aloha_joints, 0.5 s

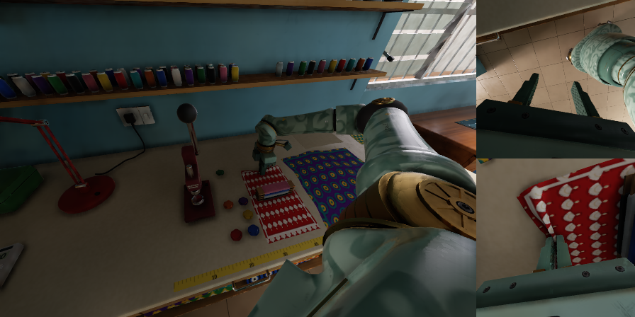R joints 108 80 -117 100 -116 82 -63, 438 -478 154, 1 0 -100, -87 50 -1, 7. L joints 81 64 -65 144 133 -125 67, 334 239 266, 0 0 -100, -82 -57 0, 59. Torso joints 248. Base. Head -45 40. Camera 164 -60 633, 54 -54 -64, -71 -71 0
[1.409, 1.115, -1.139, 2.514, 2.330, -2.186, 1.169, 0.54, 1.893, 1.401, -2.044, 1.753, -2.028, 1.425, -1.098, 0.06, 0.248, 0.000, 0.000, 0.000, -0.785, 0.697]

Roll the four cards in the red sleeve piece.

[1.411, 1.114, -1.139, 2.511, 2.331, -2.186, 1.168, 0.54, 1.931, 1.443, -2.024, 1.812, -2.063, 1.502, -1.111, 0.05, 0.248, 0.000, 0.000, 0.000, -0.784, 0.697]
